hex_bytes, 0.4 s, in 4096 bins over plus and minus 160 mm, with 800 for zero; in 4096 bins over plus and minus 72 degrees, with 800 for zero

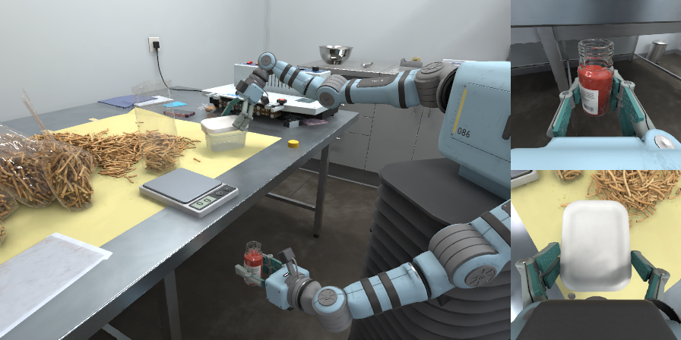R -79 321 1110, -54 81 -23, -46 -6 88, 109. L -1 524 613, -65 21 73, 75 0 67, 41. Camera 1173, 1 41 91, 100 -2 0

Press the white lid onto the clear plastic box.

7B17F485C7E57EC7EC40F800800800800800800E00
